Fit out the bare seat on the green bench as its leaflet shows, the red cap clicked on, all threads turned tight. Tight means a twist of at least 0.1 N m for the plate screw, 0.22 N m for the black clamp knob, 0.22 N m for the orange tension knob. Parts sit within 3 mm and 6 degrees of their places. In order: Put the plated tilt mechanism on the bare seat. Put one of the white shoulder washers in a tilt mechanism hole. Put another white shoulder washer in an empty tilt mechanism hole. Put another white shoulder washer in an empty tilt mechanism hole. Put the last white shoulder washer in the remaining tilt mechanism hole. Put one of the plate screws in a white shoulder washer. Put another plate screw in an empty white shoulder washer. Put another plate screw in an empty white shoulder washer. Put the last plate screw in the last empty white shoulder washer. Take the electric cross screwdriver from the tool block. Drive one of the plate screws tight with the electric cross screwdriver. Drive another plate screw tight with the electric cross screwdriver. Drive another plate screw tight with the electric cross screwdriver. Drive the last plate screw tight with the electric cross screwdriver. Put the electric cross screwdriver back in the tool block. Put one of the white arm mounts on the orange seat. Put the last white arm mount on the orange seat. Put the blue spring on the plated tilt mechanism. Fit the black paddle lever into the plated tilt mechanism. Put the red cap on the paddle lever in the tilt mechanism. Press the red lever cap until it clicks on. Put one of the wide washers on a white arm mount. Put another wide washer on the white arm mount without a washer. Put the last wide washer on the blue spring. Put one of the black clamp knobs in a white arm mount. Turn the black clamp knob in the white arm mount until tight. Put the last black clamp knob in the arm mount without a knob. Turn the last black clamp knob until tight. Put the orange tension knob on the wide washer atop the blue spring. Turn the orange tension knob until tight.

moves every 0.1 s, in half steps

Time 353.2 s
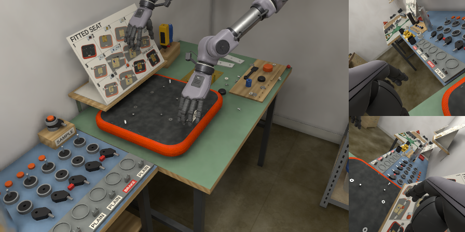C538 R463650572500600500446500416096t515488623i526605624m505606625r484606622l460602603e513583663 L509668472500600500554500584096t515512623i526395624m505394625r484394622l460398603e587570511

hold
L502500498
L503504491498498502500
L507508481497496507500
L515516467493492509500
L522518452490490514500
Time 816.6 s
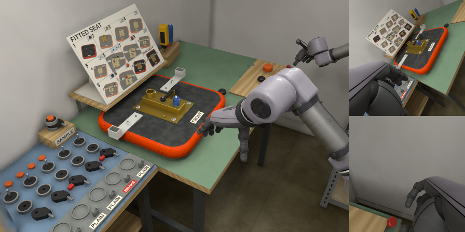C538 R653713631461588527555499583018t515524609i523569609m505544574r489540566l473538559e706630546 L530641403493600496551500414096t515512623i526395624m505394625r484394622l460398603e607632352

R505506503500502500500
hold
hold
hold
hold
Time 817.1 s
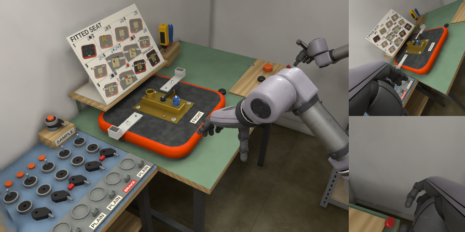C538 R654714632461588528556499583018t515524609i523569609m505544574r489540566l473538559e706631546 L529641403493600496551500414096t515512623i526395624m505394625r484394622l460398603e607632353

hold
R498498500
hold
hold
hold
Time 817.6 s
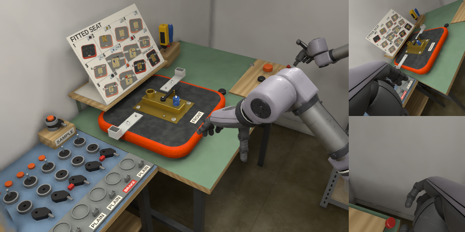C538 R654714632461588528556499583018t515524609i523569609m505544574r489540566l473538559e706631546 L529641403493600496551500414096t515512623i526395624m505394625r484394622l460398603e607632353

hold
hold
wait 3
R489516508502500502500
R480532516
R472540515503500504500
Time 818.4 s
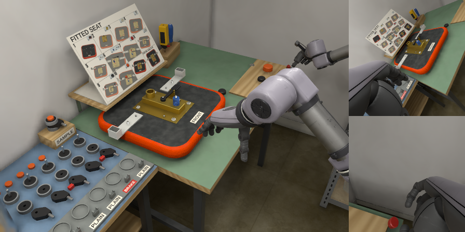C538 R652717634460587528556499583018t515524609i523569609m505544574r489540566l473538559e700634545 L530641403493600495551500414096t515512623i526395624m505394625r484394622l460398603e607632353

R476540514
R484532511502500502500
R489522508
R494512503
hold
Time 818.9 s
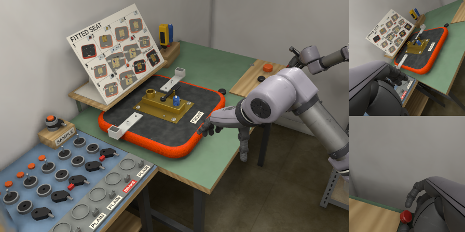C538 R647724636459586530556498583017t515524608i523569609m505544574r489540566l473538559e687637545 L529641403492600496551500414096t515512623i526395624m505394625r484394622l460398603e607632353

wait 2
Rt500499500
hold
Rt500502500i500498500
Rt500505500i500495500
hold
Ri500495500
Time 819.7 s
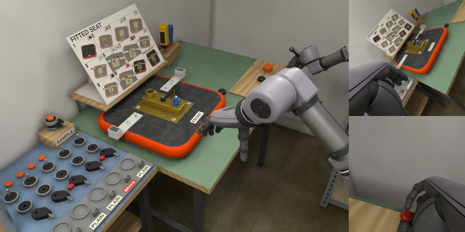C538 R647724636459586530556498583011t516528608i522565609m505544574r489540566l473538559e687637544 L529641403493600496551500414096t515512623i526395624m505394625r484394622l460398603e607632352

Ri500495500
Rt500501500i500495500
Rt500502500i500495500
Rt500499500i500499500
Rt500502499i500498498m500500499r500500499l500500499
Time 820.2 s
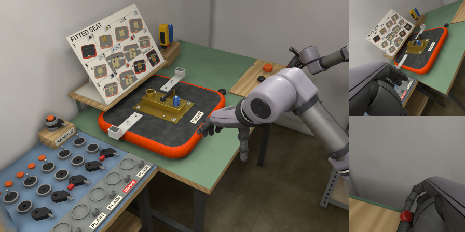C538 R647724636459586530556498583009t516528608i522560610m505544574r489540566l473538559e687637544 L529641403493600496551500414096t515512623i526395624m505394625r484394622l460398603e607632352

Rt500503499i500497498m500500497r500500497l500500497
Rt500505498i499496498
Rt500503499i500497499m500500497r500500497
Ri500498500m500500497r500500497l500501498
Rt501502500m500500497
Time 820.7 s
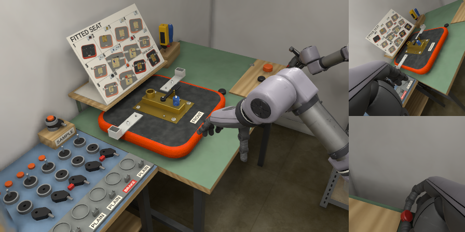C538 R647724636459586530556498583008t515529608i522560610m505544569r489541561l473538555e687637544 L529641403493600496551500414096t515512623i526395624m505394625r484394622l460398603e607632353

Rr500501499
hold
hold
hold
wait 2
R500492500
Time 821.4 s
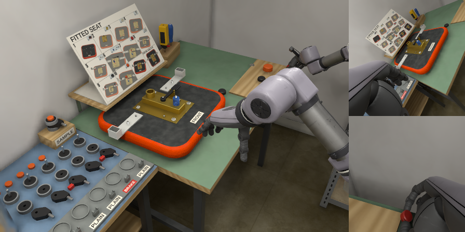C538 R647724636459586530556498583008t516529608i522560610m505544568r488541561l473539555e687637544 L529641403493600496551500414096t515512623i526395624m505394625r484394622l460398603e607632353

R500482500
R495472497500498498500
R488464488500494498500
R473456472497484496500
R458452457495474493500
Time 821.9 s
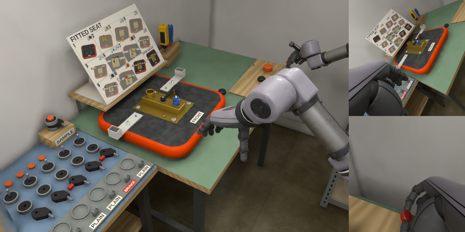C538 R643715632459588525549498587008t516529608i522560610m505544568r488541561l473539555e697635545 L530641403493600496551500414096t515512623i526395624m505394625r484394622l460398603e607632352

R446454446494468491500
R441454443496464489500t500504499i499496498
R441456443496464489500m500500499r500500499
R441458441496464489500t501505499i500495498l500500499
R439460440498464488500m500500498r500500498l500501498
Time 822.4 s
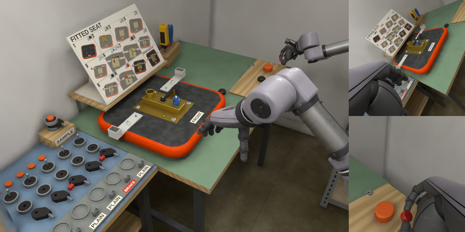C538 R628703616463593509519497598007t515530608i522559610m505544567r488541560l473539554e706632545 L530641403493600496551500414096t515512623i526395624m505394625r484394622l460398603e607632352

R439464442498466490500
R439464442498464490500m500501498r500501498
R441466441498464490500t501504499i500496498m500500499
R439468440500464488500t501503499m500500501r500500501
R441470441502466487500i500497499l500499501
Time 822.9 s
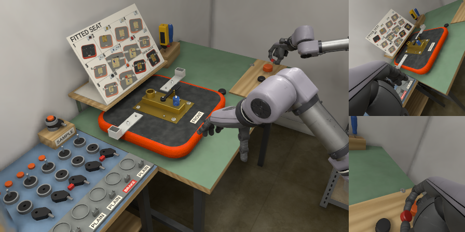C538 R612694599472596499486497599007t516529609i522559610m505544566r488542558l472539553e703634541 L530641403493600495551500414096t515512623i526395624m505394625r484394622l460398603e607632353

R446476446502470489500m500500502r500499502
R453480451501472492500t500503499
R463490464501478494500
R476500476501484496500
R488502488
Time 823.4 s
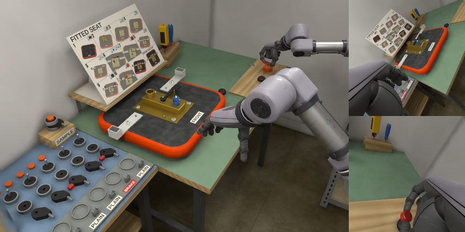C538 R602691589479598495466497594007t515529609i522560610m505544567r488541560l473539554e696640535 L529641403492600495551500414096t515512623i526395624m505394625r484394622l460398603e607632353

hold
R500500500
hold
hold
B501499501
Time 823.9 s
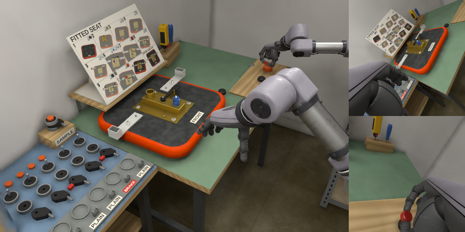C538 R602691589479598495466497594007t515529609i522560610m505544567r488541560l473539554e696640535 L529641403493600496551500414096t515512623i526395624m505394625r484394622l460398603e607632353

B506495509
B515488522
B525480537
B534473549
B541467559
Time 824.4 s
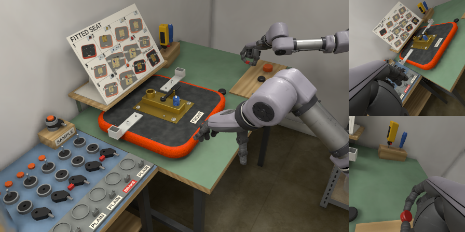C538 R576691592480598493455497589007t515529609i522560610m505544567r488541560l473539554e680640547 L527641398493600495561500421096t515512623i526395624m505394625r484394622l460398603e610632357

B547463567
B550461571
B551461573
B549462571
B544466564
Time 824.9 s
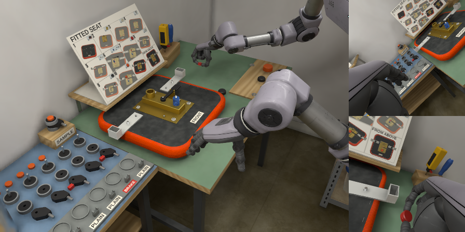C538 R519691590482598488433497574007t515529609i522560610m505544567r488541560l473539554e632640573 L523641390494600493580500440096t515512623i526395624m505394625r484394622l460398603e614632371

B539469557
B532475546
B522482532
B512490518
hold
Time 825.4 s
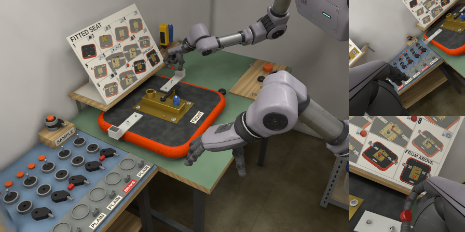C538 R492690582484598485424497565007t515529609i522560610m505544567r488541560l473539554e601640582 L521641385496600493587500451096t515512623i526395624m505394625r484394622l460398603e614632380

hold
hold
hold
hold
hold
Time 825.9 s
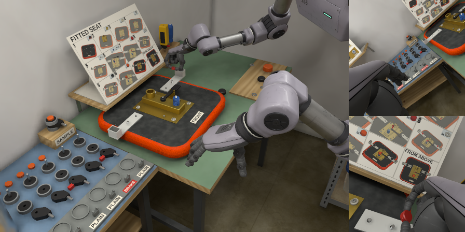C538 R493691582484598485424497565007t515529609i522560610m505544567r488541560l473539554e602640582 L522641385496600492587500450096t515512623i526395624m505394625r484394622l460398603e614632380

hold
R495498481502492498500
R489498457506482497500
R480498432508472497500
R477498417509466494500
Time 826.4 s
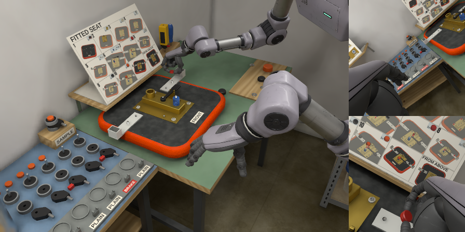C538 R490690572489599488415497552007t515529609i522560610m505544567r488541560l473539554e599644575 L522641385496600492587500450096t515512623i526395624m505394625r484394622l460398603e614632380

R474496411509464494500
R474498411509464494500
R476500411511464496500
R476502411512464498500
R480504418510466498500
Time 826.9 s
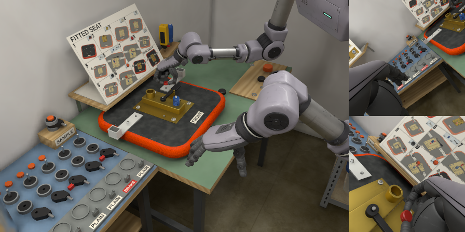C538 R484690548496600495402497521007t515529609i522560610m505544567r488541560l473539554e592649553 L522641385496600492587500450096t515512623i526395624m505394625r484394622l460398603e614632380

R482506432508470499500
R488508453506480499500
R493510471504488499500
R497508484502494500500
R499504492500496500500
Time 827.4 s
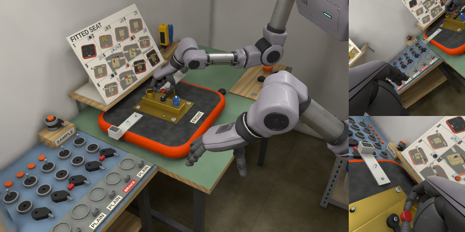C538 R481692539497600499400497507007t515529609i522560610m505544567r488541560l473539554e588650542 L522641385496600492587500450096t515512623i526395624m505394625r484394622l460398603e614632380

hold
R500502500
hold
hold
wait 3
R502500502
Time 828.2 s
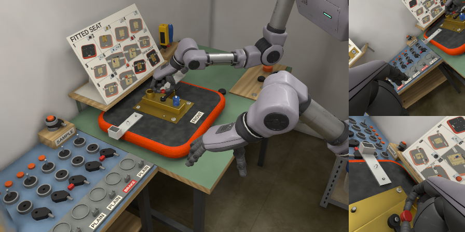C538 R481693539497600499400497506007t515529609i522560610m505544567r488541560l473539554e588650542 L522641385496600492587500450096t515512623i526395624m505394625r484394622l460398603e614632380

hold
hold
hold
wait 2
R499508494505500505500
R496516489508500509500
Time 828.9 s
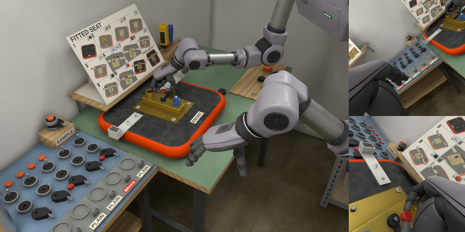C538 R481693539495600500400495506007t515529609i522560610m505544567r488541560l473539554e589650542 L522641385496600492587500450096t515512623i526395624m505394625r484394622l460398603e614632380

R500522488
R499520494503500504500
R500518498
R500514500
R500508500
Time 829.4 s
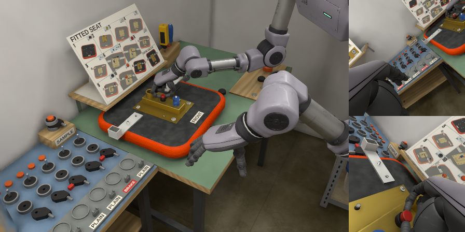C538 R481698537492600503400492506007t515529609i522560610m505544567r488541560l473539554e590650539 L522641385496600492587500450096t515512623i526395624m505394625r484394622l460398603e614632380

hold
hold
Rt501502500i500498499
Rt501500500i500499500
Rt500499500i500501500
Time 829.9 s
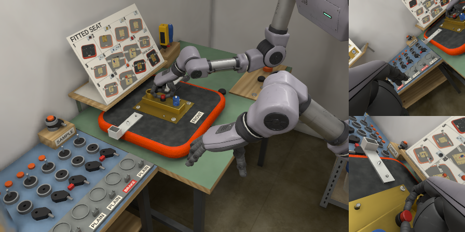C538 R481698537492600503400492506008t515529609i522560610m505544567r488541560l473539554e590650539 L522641385496600492587500450096t515512623i526395624m505394625r484394622l460398603e614632380

Rt500499500
Rt500499500i500501500
Rt500498500i500502500
Rt500495500i501506500
Rt500495500i501507500m500500503r500499503l500499503
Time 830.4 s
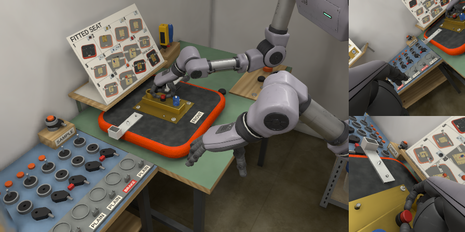C538 R481698537492600503400492506015t515525609i522565610m505544567r488541560l473539554e590650539 L522641385496600492587500450096t515512623i526395624m505394625r484394622l460398603e614632380

Rt500498500m500499505r500499504l500499504
Rt500501500i500502499m500500505r500499505l500499504
R500496500m500500504l500500503
R500490500
R500486500r500500501
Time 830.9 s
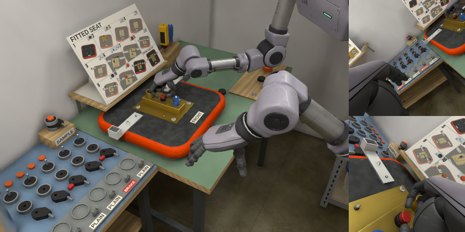C538 R481697537492600503400492506016t515525609i523568609m505544574r489540565l473538559e590650539 L522641385496600492587500450096t515512623i526395624m505394625r484394622l460398603e614632380

R500484500
R500488500
hold
hold
hold
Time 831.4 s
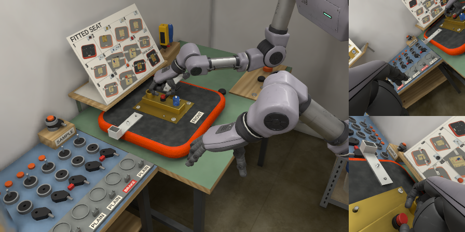C538 R481695537492600503400492506016t515525609i523568609m505544574r489540566l473538559e590650539 L522641385496600492587500450096t515512623i526395624m505394625r484394622l460398603e614632380

hold
Rt500503500i500496500
Rt500505500i499495500
Rt500504500
Rt500503500i499495500
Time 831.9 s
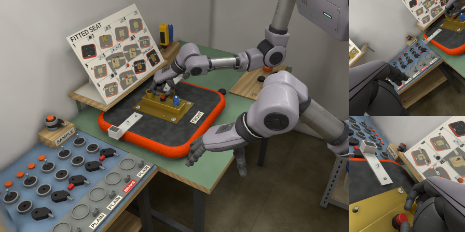C538 R481695537492600503400492506010t515529609i522563609m505544574r489540566l473538559e590650539 L522641385496600492587500450096t515512623i526395624m505394625r484394622l460398603e614632380

Ri499495500
Rt500502500i499495500
Rt500503500i499495500
Rt500503500i500495500
Rt500504500i499495500
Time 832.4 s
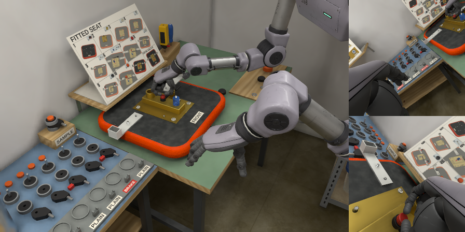C538 R481695537492600503400492506002t515532609i522555610m505544574r489540566l473538559e590650539 L522641385496600492587500450096t515512623i526395624m505394625r484394622l460398603e614632380

Rt500499500i499495500
Rt500500499i500500499
Rt501503498i500499498m500500499r500500499l500500499
Rt501505498i500497498m500500497r500500497l500500497
hold
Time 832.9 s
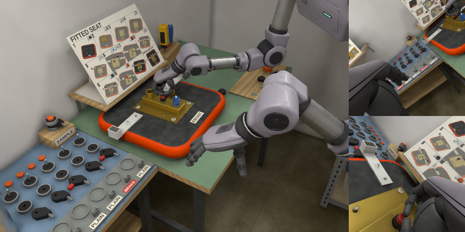C538 R481695537492600503400492506000t516536607i521551608m505544572r489540564l473538557e590650539 L522641385496600492587500450096t515512623i526395624m505394625r484394622l460398603e614632380

Rt500502501i500499502m500500501r500500501l500500502
Rt499503502i500500502m500500503l500500503
R500502500t499504501
R500504500t500505500r500500501
R500508500t500502500
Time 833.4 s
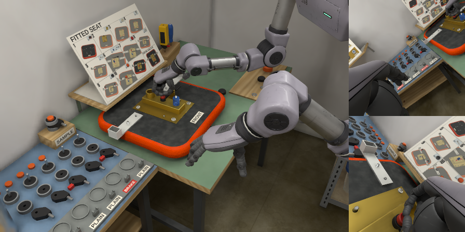C538 R481695537492600503400492506000t515540608i521551610m505544574r489540566l473538560e590650539 L522641385496600492587500450096t515512623i526395624m505394625r484394622l460398603e614632380

R500510500t501502499i500497498m500500499r500500499l500500499
R502512500t501502499i500496498m500500497r500500497l500500497
R502514500
R502516500m500500497r500500497
R502518500m500500497r500500497l500500498
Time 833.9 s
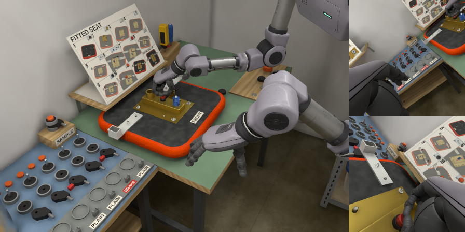C538 R480696537492600503401491506000t515539607i521549609m505544571r489540562l473538557e589650539 L522641385496600492587500450096t515512623i526395624m505394625r484394622l460398603e614632380

R504518499m500500497l500500498
Rm500500497r500501498l500500498
R504514499m500500497l500501498
R504508499r500501499
R504502499r500501499
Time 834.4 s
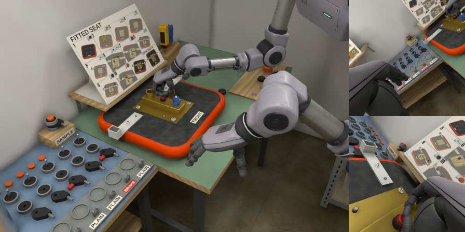C538 R480696537492600503400492506000t515539607i521549609m505544566r488541560l473539554e589650539 L522641385496600492587500450096t515512623i526395624m505394625r484394622l460398603e614632380

R504496499
R504494499
hold
hold
hold
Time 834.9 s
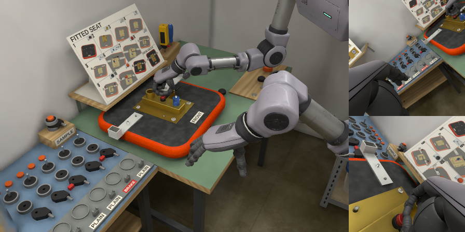C538 R481695537492600503400492506000t516539608i521549609m505544566r488542559l473539554e590650539 L522641385496600492587500450096t515512623i526395624m505394625r484394622l460398603e614632380

hold
Ri500498499
Rt500497500i500505500m500500502r500499502l500500502
Rt500489500i501514500m500500506r500499505l500499504
Rt500485500i502519500m500500506r500499507l500499505
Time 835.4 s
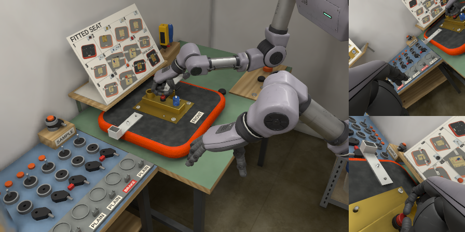C538 R481695537492600503400492506003t516533608i522558609m505544570r489541562l473538556e590650539 L522641385496600492587500450096t515512623i526395624m505394625r484394622l460398603e614632380

Rt500488501m500500506r500499505l500499504
Rm500500503
Rt500498500
hold
R500502500
R500508500
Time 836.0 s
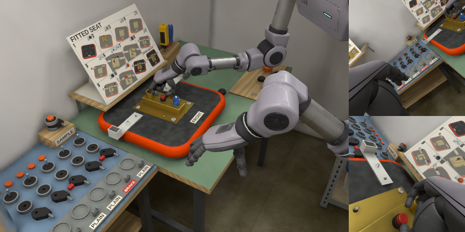C538 R481695537492600503400492506017t516524608i523569609m505544574r489540566l473537559e590650539 L522641385496600492587500450096t515512623i526395624m505394625r484394622l460398603e614632380

R500514500
R500516500
R500514500
R500508500
hold
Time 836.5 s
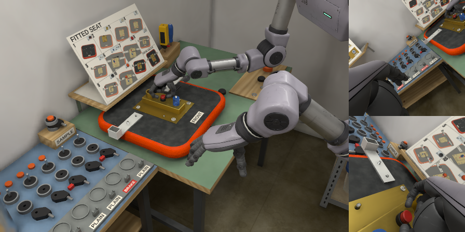C538 R481699537492600503400492506017t516524608i523569609m505544574r489540566l473537559e590650539 L522641385496600492587500450096t515512623i526395624m505394625r484394622l460398603e614632380

hold
Rt500502500i500498500
Rt500505500i500495500
hold
Ri500495500
Ri500495500
Rt500501500i500495500
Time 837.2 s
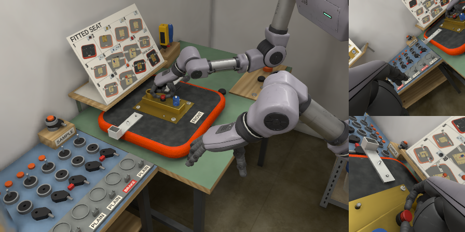C538 R481699537492600503400492506009t516529608i522562609m505544574r489540566l473537559e590650539 L522641385496600492587500450096t515512623i526395624m505394625r484394622l460398603e614632380

Rt500496500i500495500
Rt500499500i500499500
Rt500501499i500499498m500500498r500500498l500500498
Rm500500497r500500497
Rt500503499i500497499m500500497r500500497l500500497
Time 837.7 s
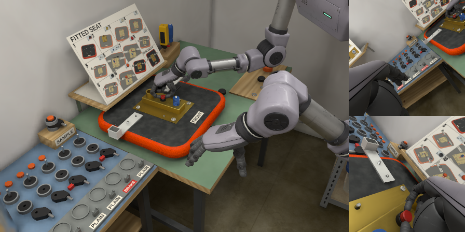C538 R481699537492600503400492506009t516529608i522561609m505544573r489540564l473537558e590650539 L522641385496600492587500450096t515512623i526395624m505394625r484394622l460398603e614632380

R500500500m500500497r500500497
Rm500500497r500501498l500501498
R500498500r500501498
R500496500
R500496500
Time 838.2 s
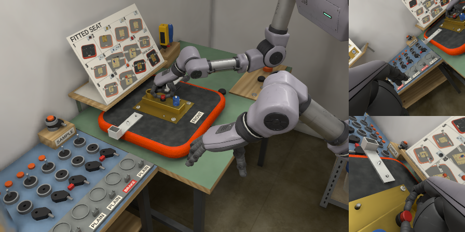C538 R481698537492600503400492506008t515529608i522560610m505544569r489541561l473538555e590650539 L522641385496600492587500450096t515512623i526395624m505394625r484394622l460398603e614632380

R500496500
hold
hold
Ri500497498
hold
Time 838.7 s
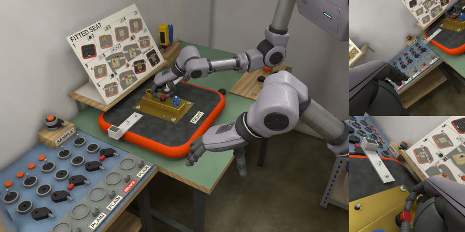C538 R481698537492600503400492506008t515529608i522560610m505544569r489541561l473538555e590650539 L522641385496600492587500450096t515512623i526395624m505394625r484394622l460398603e614632380

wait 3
Rt500501500i500498499
Ri500499500
Rt500499500i500501500
hold
Rt500499500i500501500
Rt500498500i500502500
Rt500496500i500504500
Rt500496500i500507500m500500502r500500502l500500502
